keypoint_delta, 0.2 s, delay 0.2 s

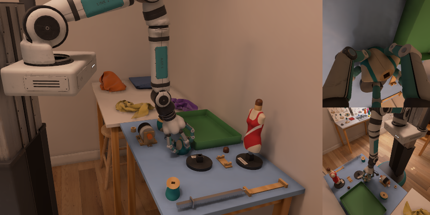R 107 569 1033, 40 91 14, 85 -31 -43, 53, tips 0 -32 148, 38 -13 146, 23 33 147, -17 25 148, -42 -14 147. Base. Camera 615, 1 36 93, 100 -2 0

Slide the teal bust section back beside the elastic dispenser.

R500500501515494491484505507t500512494i483506495m490485495r508488492l515505496 B500500500
